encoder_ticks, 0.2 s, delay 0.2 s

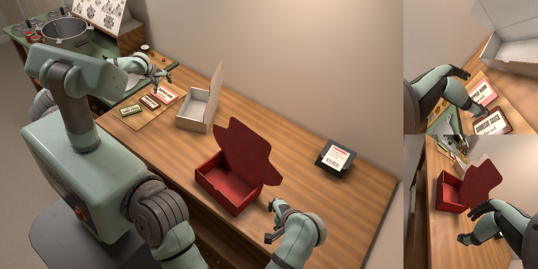R joints -17 55 39 122 125 -103 -2, 297 -418 192, 6 6 -100, 72 69 9, 43, tips 12 11 104, 18 67 106, 3 67 105. L joints 42 64 -40 98 68 -72 62, 551 326 129, 4 0 -100, -100 -1 -4, 81, tips 12 5 104, 18 -90 104, 4 -90 105. Torso joints 324. Base. Camera -163 -492 1005, 52 42 -75, 65 -76 4
1859,2669,2492,3440,3475,879,2028,43,12,11,104,18,67,106,3,67,105,2530,2782,1598,3166,2825,1230,2753,81,12,5,104,18,-90,104,4,-90,105,324,0,0,2048

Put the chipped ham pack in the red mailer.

1859,2669,2492,3440,3475,879,2028,44,12,11,104,18,67,106,3,67,105,2549,2709,1573,2940,2879,1325,2530,81,13,31,89,18,-110,90,4,-110,91,324,0,0,2048
